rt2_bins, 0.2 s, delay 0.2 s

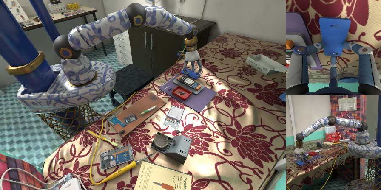R 722 94 25, 20 -18 -96, 96 22 16, 50, tips 0 -34 146, 30 21 146, -24 14 145. Base. Camera 385 -590 541, 0 71 -71, 100 -6 -6

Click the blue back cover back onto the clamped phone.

0 128 128 130 128 128 129 203 128 130 128 126 127 127 130 127 127 128 128 128
